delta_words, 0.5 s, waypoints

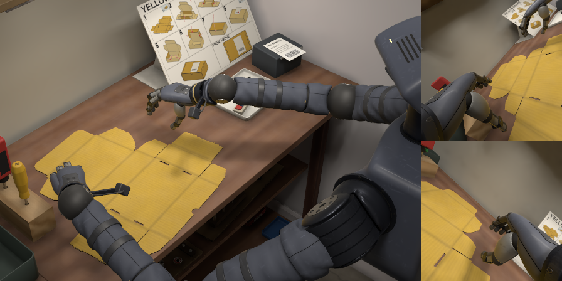R -121 1133 1440, -33 93 17, -83 -37 42, 58, tips 15 12 124, 21 84 126, 4 85 125, -12 85 122, -27 87 109. L -304 1127 1137, -11 93 36, 29 37 -88, 96, tips 15 11 124, 21 -105 125, 4 -104 126, -13 -105 122, -28 -103 103. Base. Camera 1227, 0 64 76, 100 -1 0

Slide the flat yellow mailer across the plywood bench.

R left 13 down 24 away 23 tipaway 0 open 2t500497500m500499500r500500500l500500500 L left 16 down 24 away 40 tipaway 0t500500500i500499500m500500500r500500500l500499499 B500500501
